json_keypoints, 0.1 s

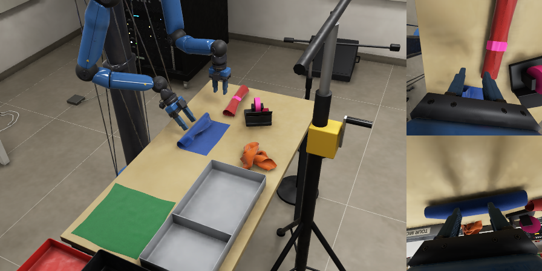R 349 -144 50, 62 0 -79, 0 100 0, 61. L 400 89 106, -1 0 -100, 100 0 -1, 40. Base. Camera 1190 -1476 1165, -40 69 -60, 89 46 -6
{"right": {"points": [274.9, -144.3, 144.5, 348.9, -184.8, 50.1, 348.8, -103.8, 50.0]}, "left": {"points": [400.4, 89.7, 226.4, 429.7, 89.5, 106.2, 369.7, 89.3, 106.6]}, "base": [0.0, 0.0, 0.000]}

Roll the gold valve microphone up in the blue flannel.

{"right": {"points": [278.1, -144.3, 136.3, 352.0, -184.7, 41.8, 351.9, -103.7, 41.8]}, "left": {"points": [400.5, 89.7, 226.3, 429.8, 89.5, 106.2, 369.8, 89.4, 106.5]}}
